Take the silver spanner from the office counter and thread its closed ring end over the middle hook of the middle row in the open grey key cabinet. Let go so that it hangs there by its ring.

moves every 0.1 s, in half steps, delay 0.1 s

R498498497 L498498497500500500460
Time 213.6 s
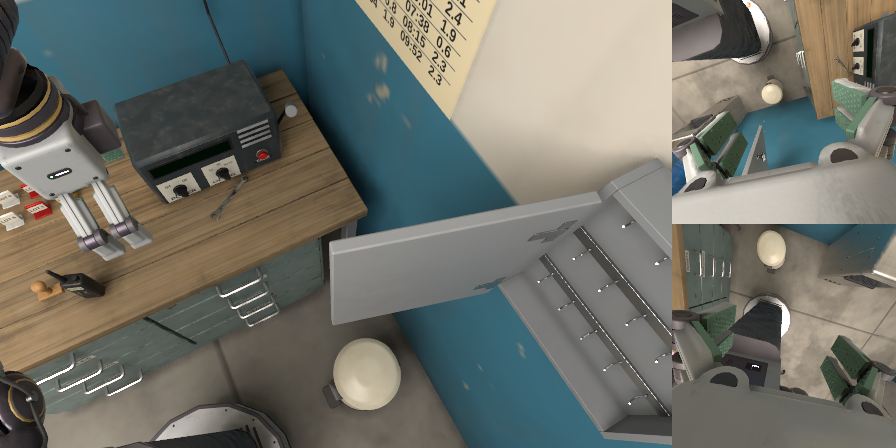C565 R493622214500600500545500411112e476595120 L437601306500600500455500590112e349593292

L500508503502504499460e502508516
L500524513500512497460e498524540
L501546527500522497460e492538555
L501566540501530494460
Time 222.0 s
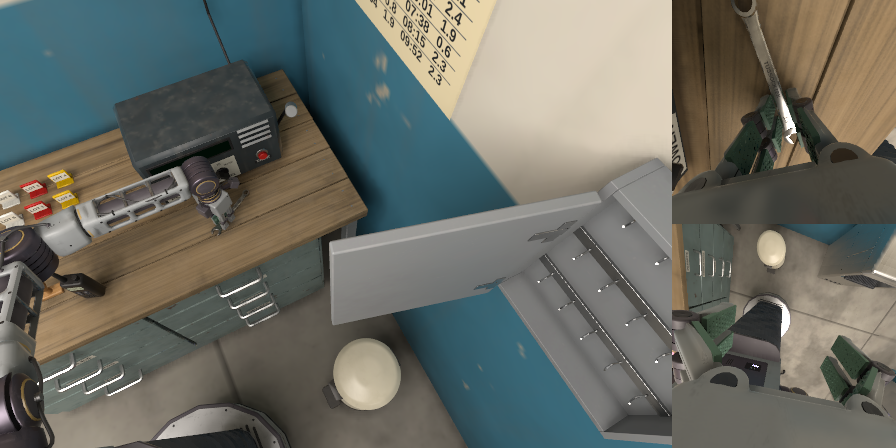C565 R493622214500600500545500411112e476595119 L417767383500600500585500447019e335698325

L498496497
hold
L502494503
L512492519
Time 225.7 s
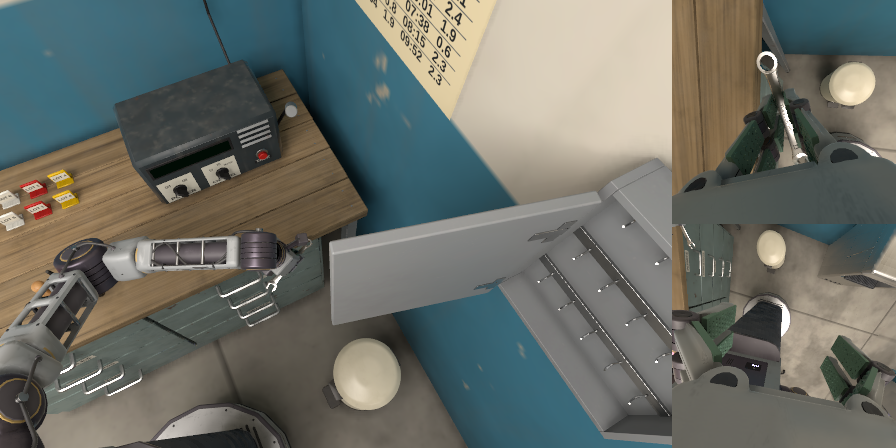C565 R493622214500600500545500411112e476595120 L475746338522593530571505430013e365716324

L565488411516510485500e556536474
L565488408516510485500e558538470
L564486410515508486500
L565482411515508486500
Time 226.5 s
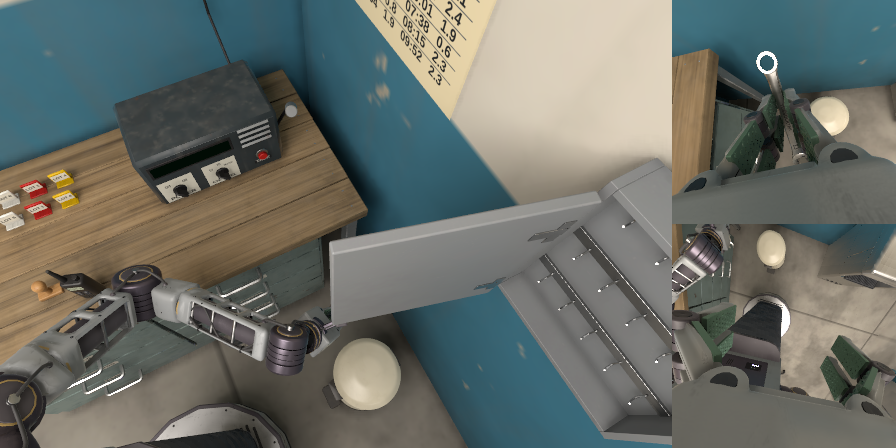C565 R493622214500600500545500411112e476595120 L505740300546577545563508422013e393726311

L571448432510508487500e576502461
L572440439510508487500
L569434449509506488500
L567424455506506488500
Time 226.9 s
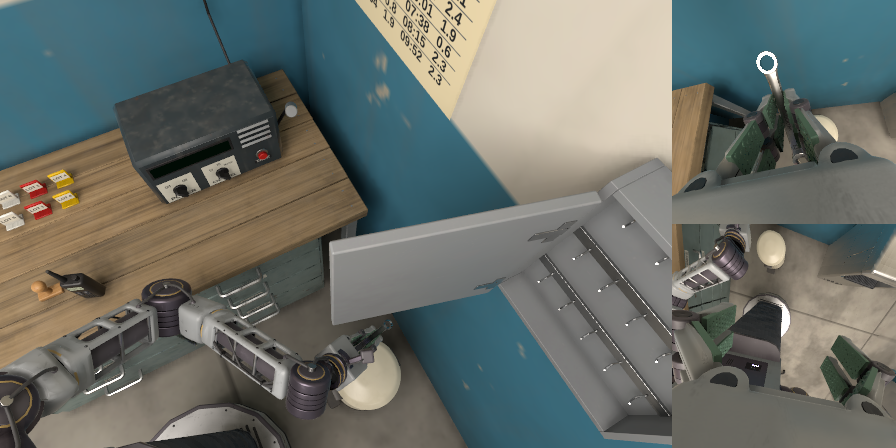C565 R493622214500600500545500411112e476595120 L521729286554569548559510420013e410724304

L566416461505506486500
L563414466505506486500
L559412472506506488500
L559410474506506488500
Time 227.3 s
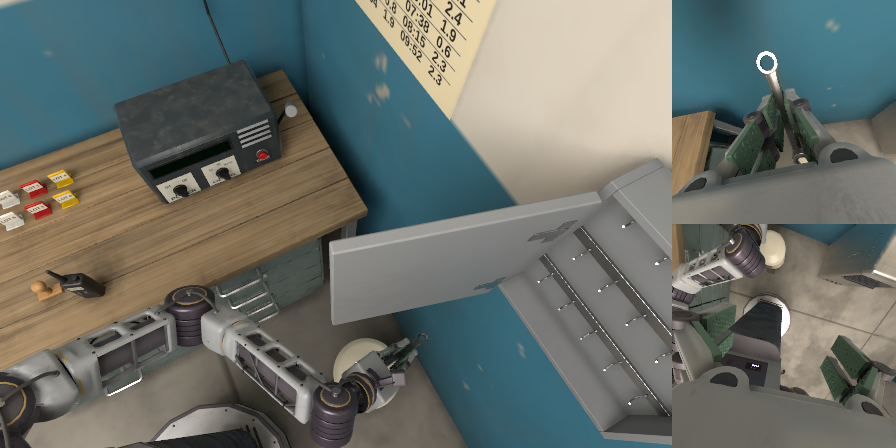C565 R493622214500600500545500411112e476595119 L538709277563560549556507418013e425716298

L557406476503506488500
L555404480503506488500e553456471
L552404482503504488500
L552404482503504488500
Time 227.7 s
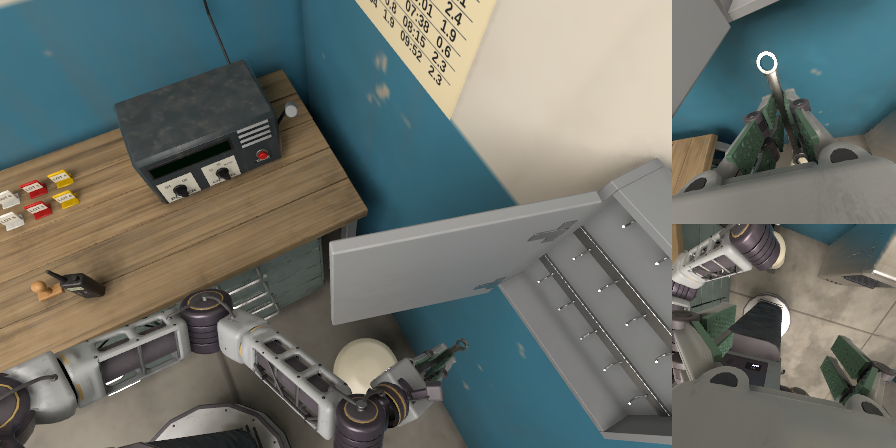C565 R493622214500600500545500411112e476595119 L550692273569555548554505416013e437706292

L552400485506504488500
L549400487506504488500
L549398487503506488500
L547398489503506488500
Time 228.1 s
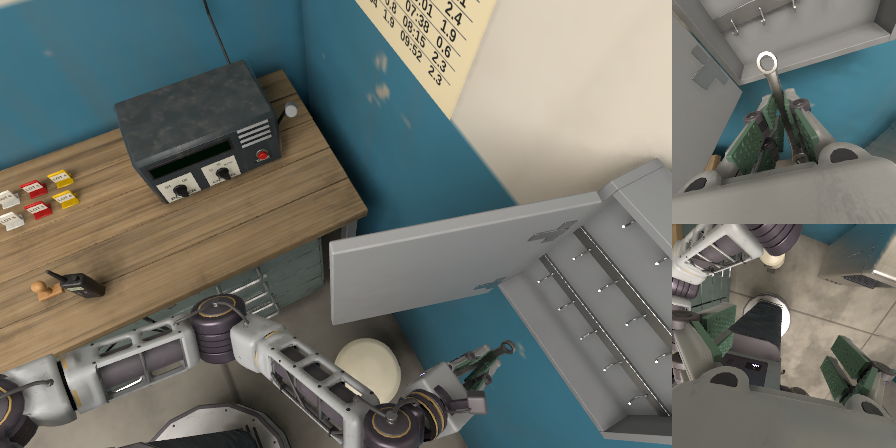C565 R493622214500600500545500411112e476595119 L562671270574547548552504415013e446692287

L547398489505504486500
L543400490505504486500
L538408490503504488500
L531422494503504490500
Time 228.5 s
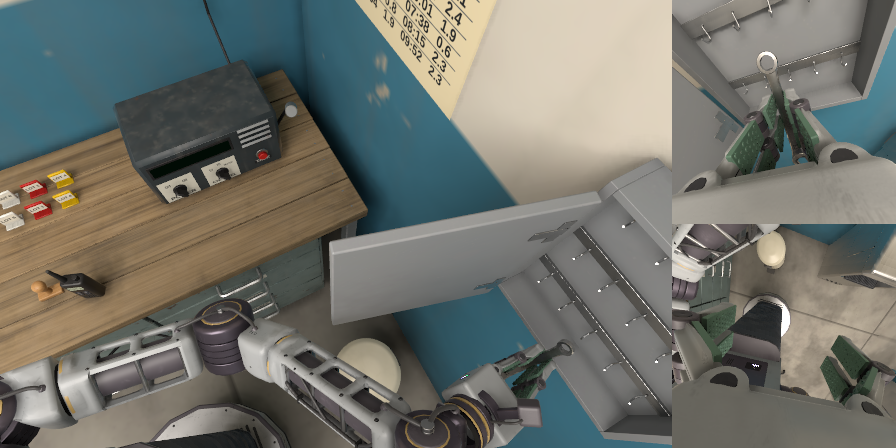C565 R493622214500600500545500411112e476595119 L573650267579539547550502413013e452678280

L523440497501504492500
L516454500501502494500
L508474501
L498490501500500497500
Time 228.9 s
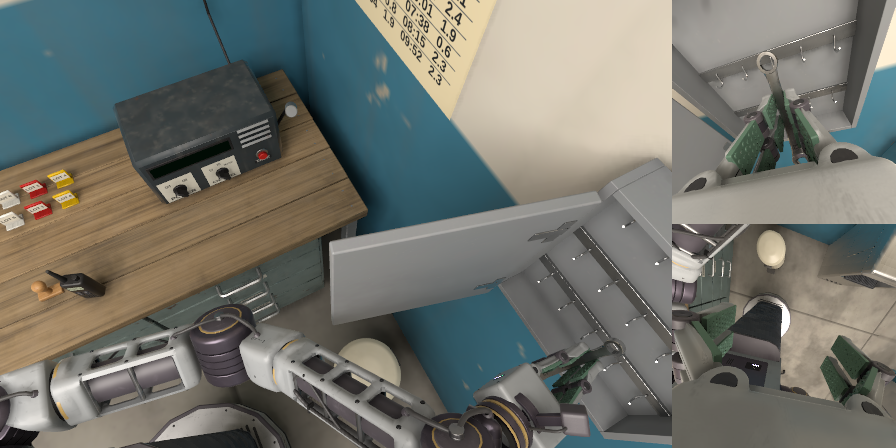C565 R493622214500600500545500411112e476595119 L578638266582535546549500413013e454671276

hold
hold
hold
hold
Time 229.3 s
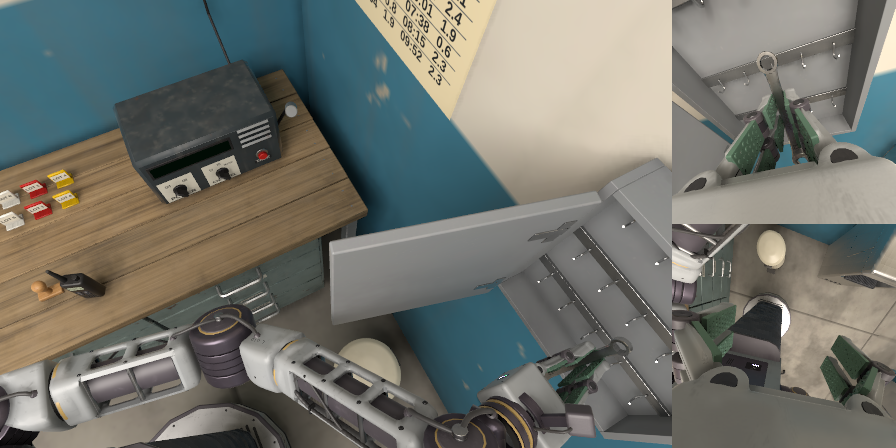C565 R493622214500600500545500411112e476595119 L578638266582534546548500413013e454671277

hold
L494496505
hold
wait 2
L511516514500502500500
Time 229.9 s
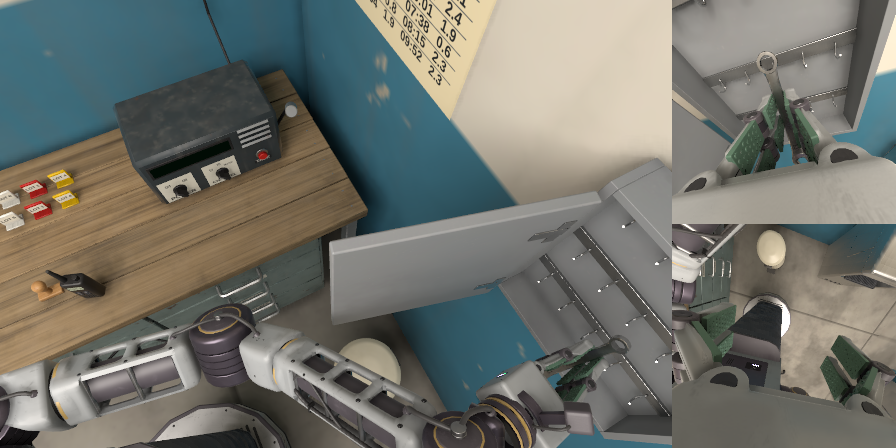C565 R493622214500600500545500411112e476595119 L578638267582534546549500413013e453671277

L527534527500504500500
L530538532500506500500
L525530526
L515518519
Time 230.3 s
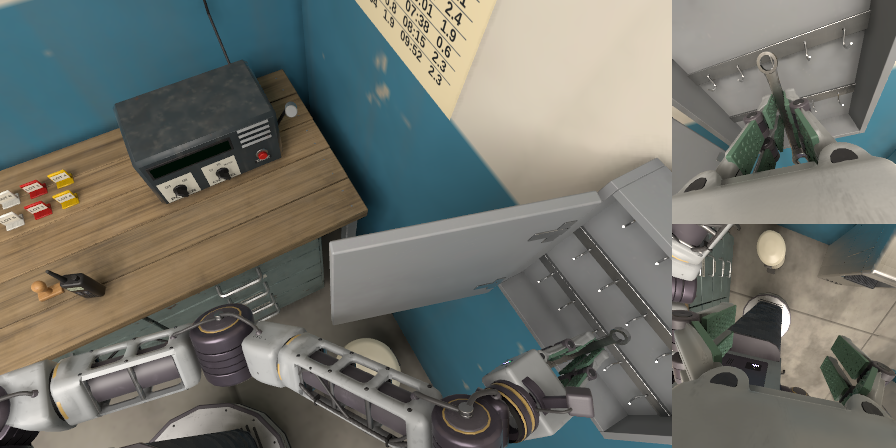C565 R493622214500600500545500411112e476595119 L584645272583534543546500411013e453674278

L506508511500502500500
L500500503
hold
L496498501
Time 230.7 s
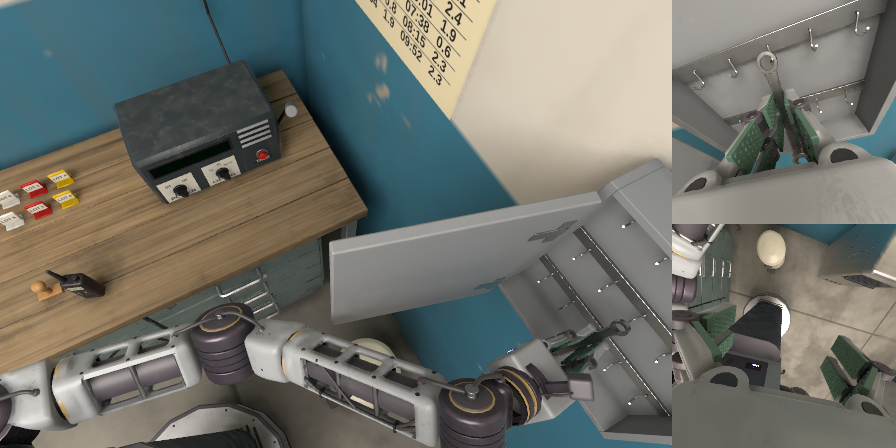C565 R493622214500600500545500411112e476595119 L586648274584535542545500411013e453674278

hold
hold
hold
L504498502499500498500
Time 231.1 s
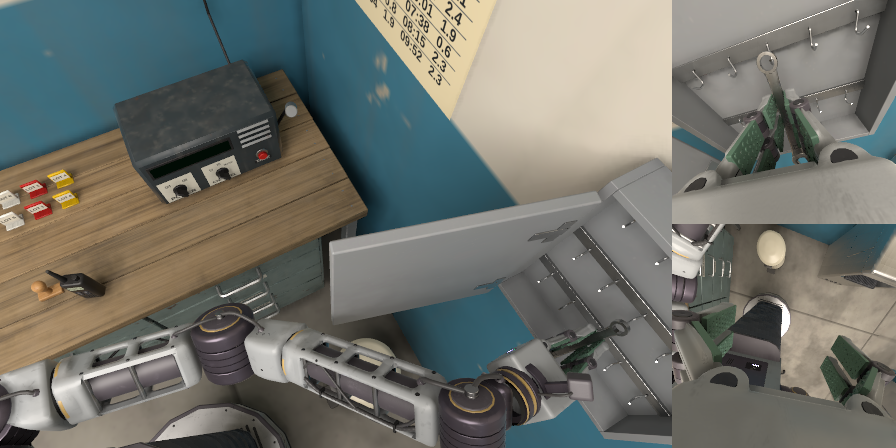C565 R493622214500600500545500411112e476595119 L586648274584535542545500411013e453674278

L511502504
L513506507
L513506510
L513506510502500496500
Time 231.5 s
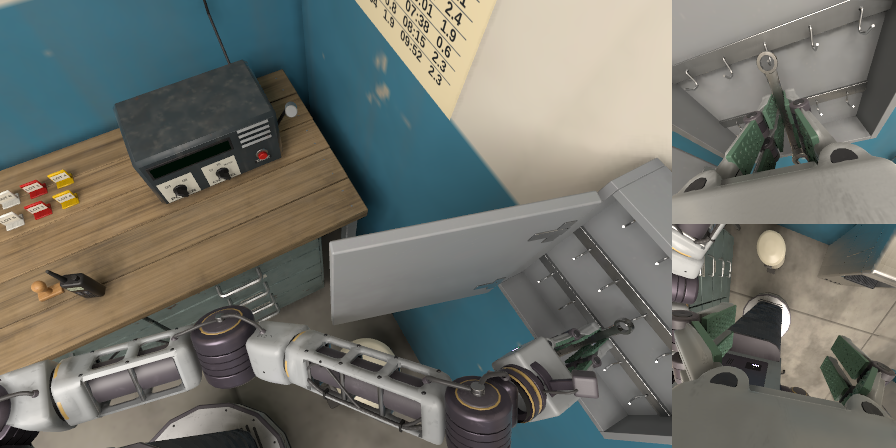C565 R493622214500600500545500411112e476595119 L589650275584534542545500411013e454673276

L512506509504500492500
L508508507504500489500
L508508507506500488500
L504506505506500488500
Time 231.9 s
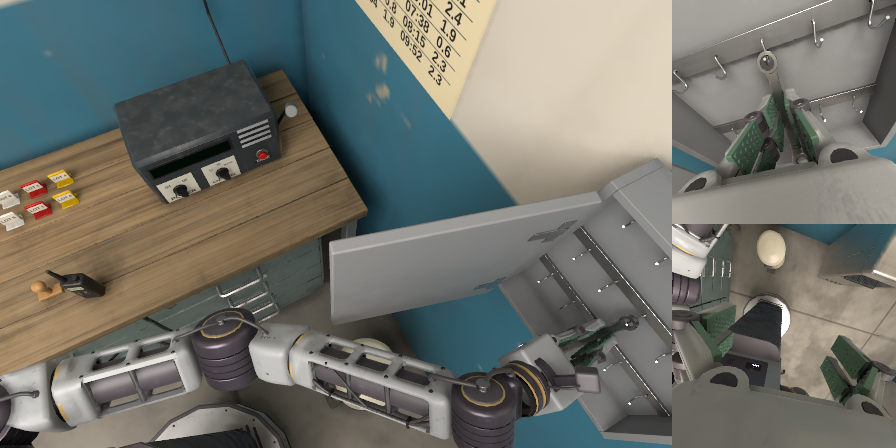C565 R493622214500600500545500411112e476595119 L593652277586528543545499411013e453675276

L501506504504500489500
L500502503
L497500502502500499500
hold
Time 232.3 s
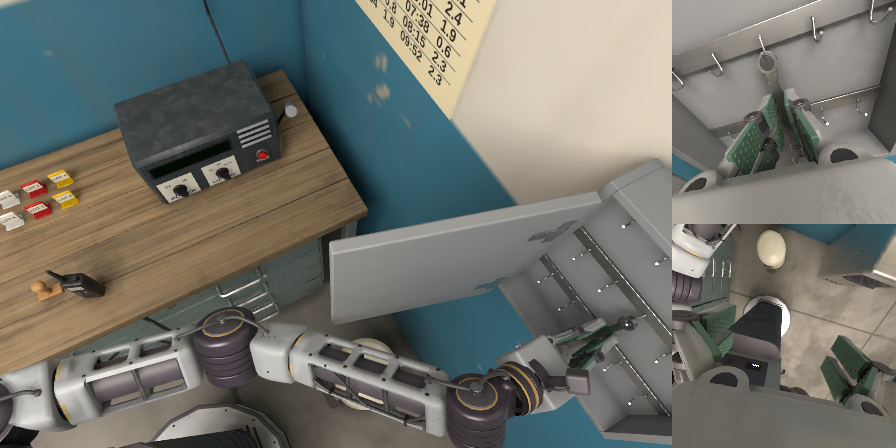C565 R493622214500600500545500411112e476595119 L594653277587521544545499411013e453677277

hold
L496500501498500501540
L496500501498500501540
L496496501500500500540
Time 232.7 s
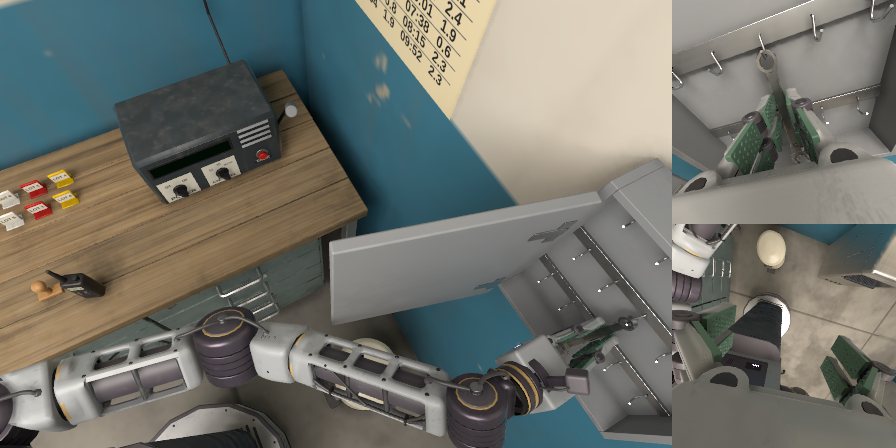C565 R493622214500600500545500411112e476595119 L594654277587522544545499411031e453677277

L496494501500500500530
hold
hold
hold
hold
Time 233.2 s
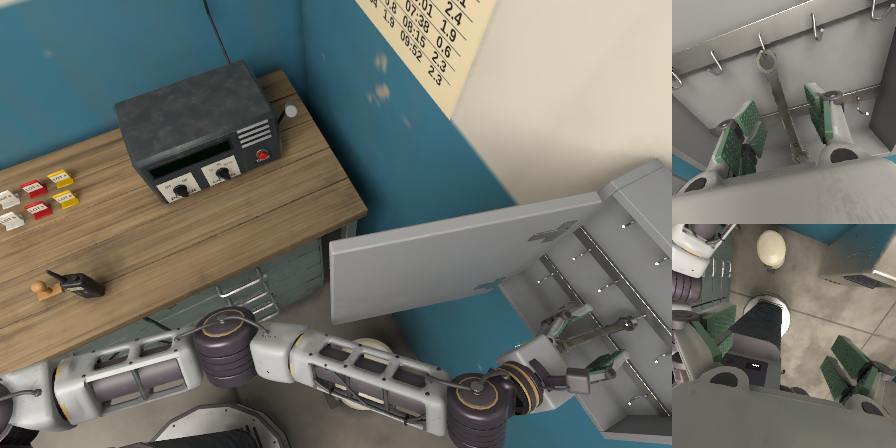C565 R493622214500600500545500411112e476595119 L594653277587522544545499411061e453677277

L490496497
L481494495
L463492486
L442488474e488534517
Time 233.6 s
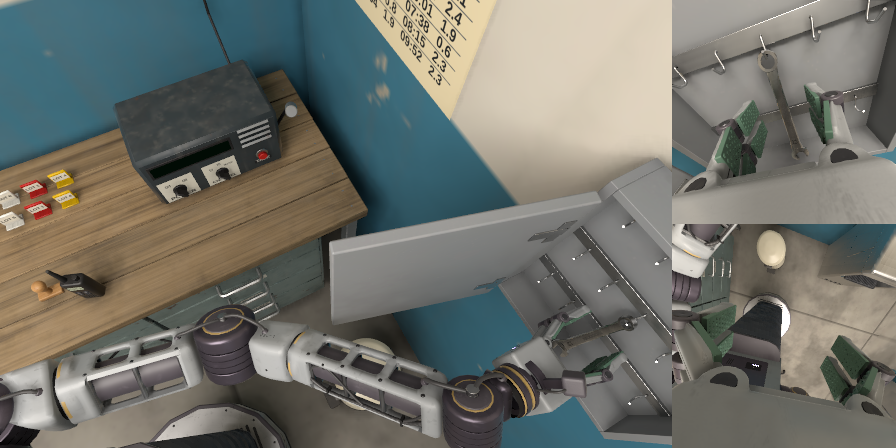C565 R493622214500600500545500411112e476595119 L590653275587522544545499411061e452679280

L427486468
L425484465
L433486469
L448488475
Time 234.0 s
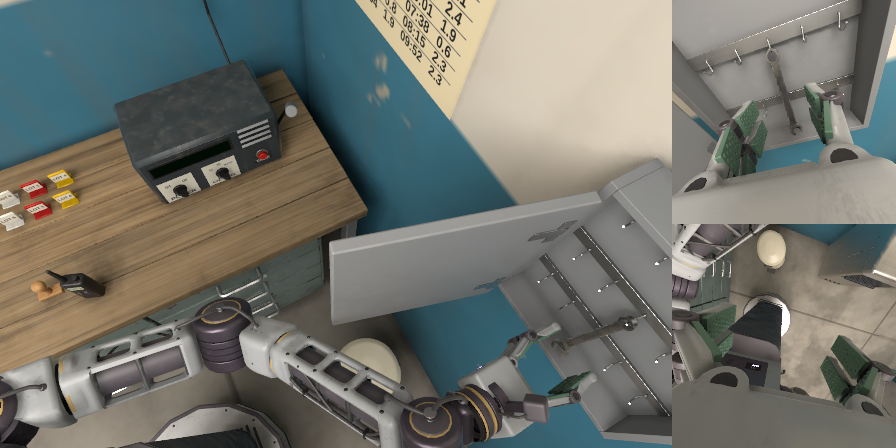C565 R493622214500600500545500411112e476595119 L574650267587521544545499411061e448687285

L467492487
L486494495
hold
hold
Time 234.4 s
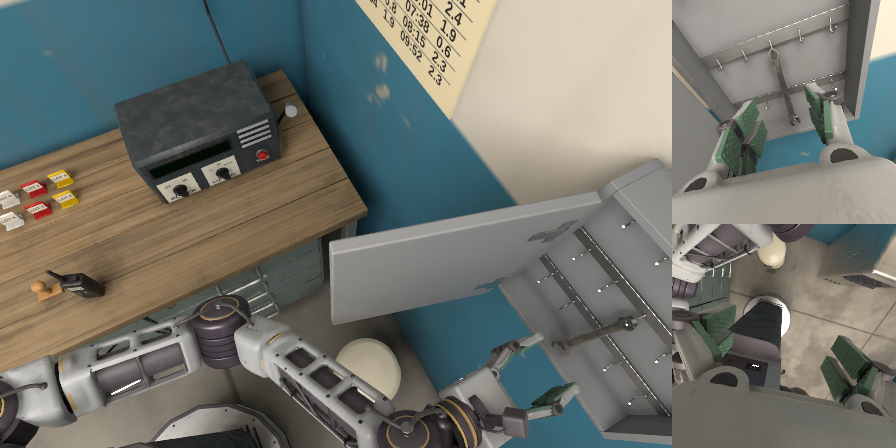C565 R493622214500600500545500411112e476595119 L571649266587522544545500411061e447688286

L494496499
hold
hold
hold
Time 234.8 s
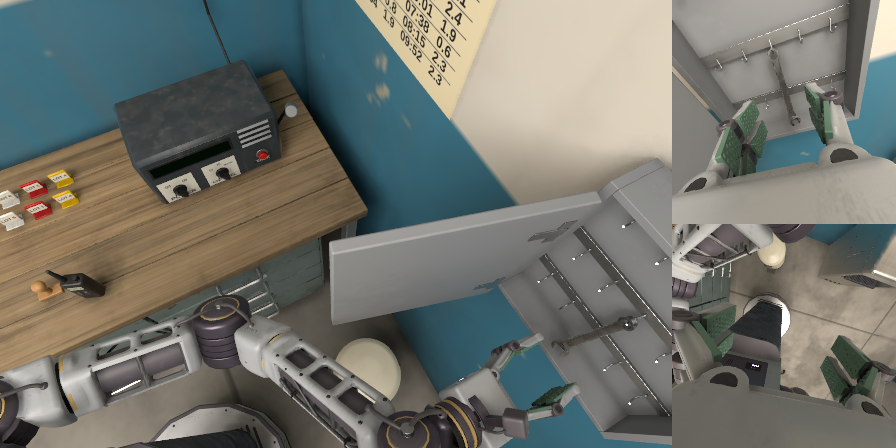C565 R493622214500600500545500411112e476595119 L571649266587522544545500411061e447688286

hold
hold
hold
hold
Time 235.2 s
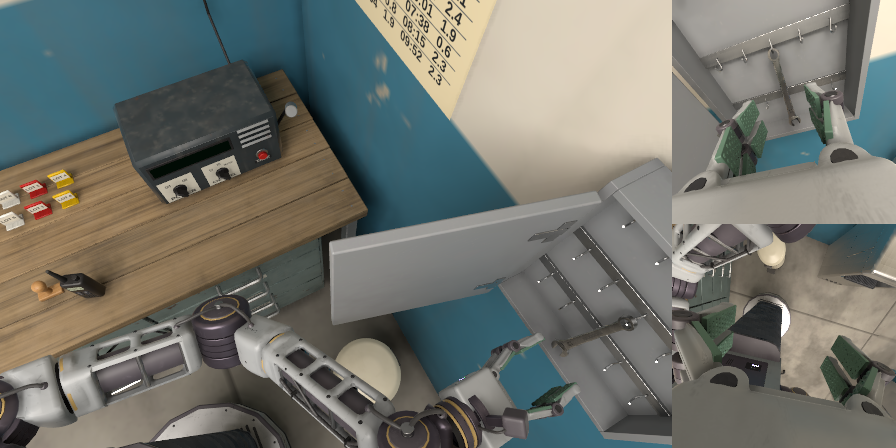C565 R493622214500600500545500411112e476595119 L571649266587522544545500411061e447688286

hold
hold
hold
hold
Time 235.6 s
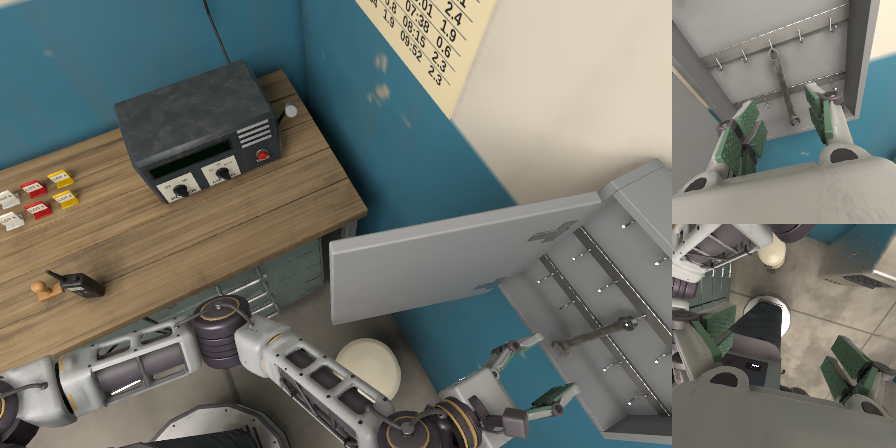C565 R493622214500600500545500411112e476595119 L571649266587522544545500411061e447688286

done
